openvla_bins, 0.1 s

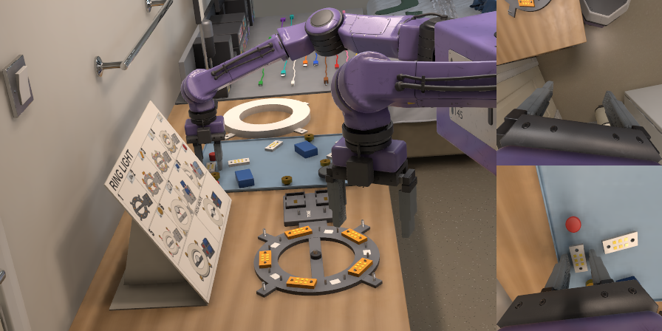R -95 -1 2089, 11 90 41, 99 -9 -6, 37. L 180 80 1195, 11 90 41, 87 11 -48, 94. Base. Camera 868, -12 -90 -41

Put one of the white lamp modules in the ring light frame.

128 128 128 128 128 128 46 128 128 128 128 128 128 255 128 128 128
